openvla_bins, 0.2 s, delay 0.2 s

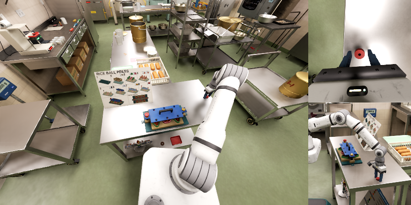R 485 -57 963, 0 63 78, -89 35 -28, 50. Camera 735, 0 -62 -78

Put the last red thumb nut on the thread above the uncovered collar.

128 128 128 128 128 128 50
